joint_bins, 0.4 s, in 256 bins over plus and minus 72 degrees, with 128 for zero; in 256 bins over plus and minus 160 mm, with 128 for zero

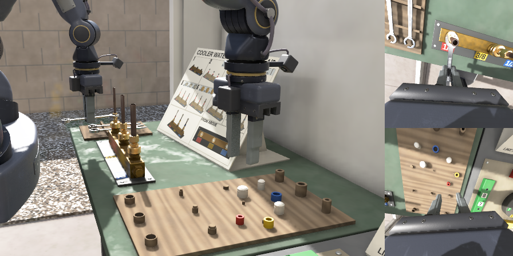R joints 9 35 5 93 -29 53 -2, 500 -268 919, 0 0 -100, 26 -97 0, 36. L joints 0 21 -14 134 -35 26 29, 310 263 873, 0 0 -100, 16 -99 0, 10. Torso joints 530. Base. Camera 195 -843 1131, 34 91 -26, 94 -35 1

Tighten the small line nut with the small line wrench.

128 128 128 128 128 128 128 83 136 127 132 127 125 130 106 0 128 128 128 128
